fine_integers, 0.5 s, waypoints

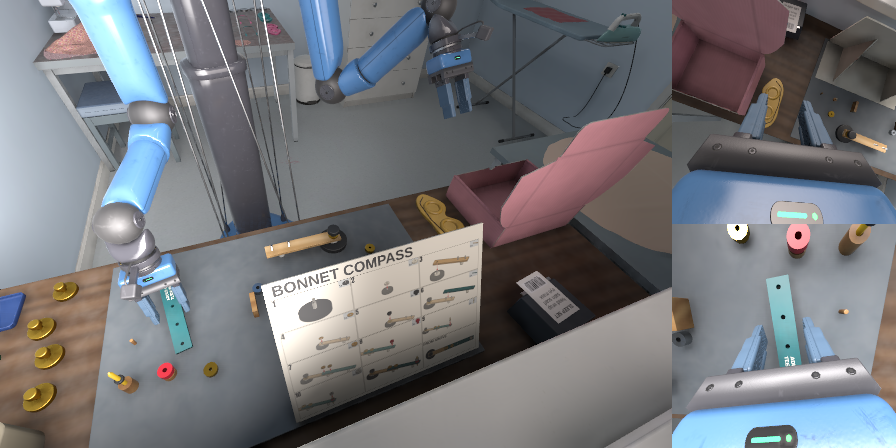R 432 -334 59, 34 -1 -94, -5 -100 0, 51. L 444 408 346, 61 0 -79, 0 -100 0, 45. Base. Camera 855 -206 689, -54 38 -75, 53 85 4
43219,-33362,5926,30889,-808,5419,5135,44423,40777,34562,29703,12,10185,4464,0,0,0

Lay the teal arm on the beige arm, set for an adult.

43271,-33310,3822,30894,-805,5412,5135,44405,40743,34488,29702,13,10184,4464,1,-1,0
